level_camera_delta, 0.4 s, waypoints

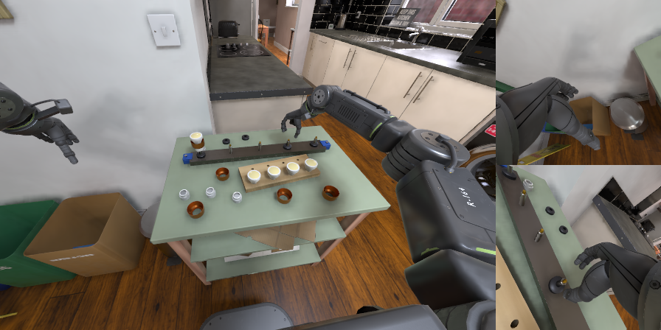R 177 387 588, 0 100 0, -63 0 78, 47, tips 12 9 104, 20 69 105, 6 69 105, -9 34 55, -18 33 50. L -447 269 329, 0 100 0, 61 0 -80, 81, tips 13 10 103, 18 -89 104, 3 -90 105, -11 -90 102, -24 -88 86. Base. Head -9 44. Camera 491, 0 70 71, 100 0 0

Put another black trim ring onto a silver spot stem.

R499496500500500500499t500500500i500500500m500499500r500500500l500500500 L500500500 B500500500 E499500
